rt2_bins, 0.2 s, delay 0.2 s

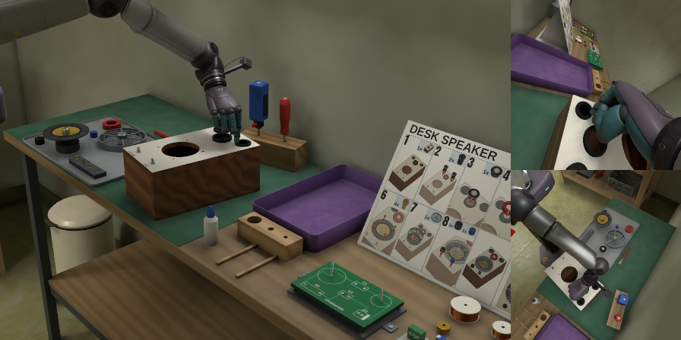R 633 -284 146, 1 -21 -98, -37 -91 19, 0, tips 21 44 81, 17 48 124, 6 43 74, -10 40 66, -22 38 60. Base. Camera -424 -1495 821, 62 66 -43, 73 -68 1

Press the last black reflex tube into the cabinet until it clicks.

0 127 129 124 128 128 128 255 128 128 128 128 128 128 128 128 128 128 128 128 128 128 128 128 128 128
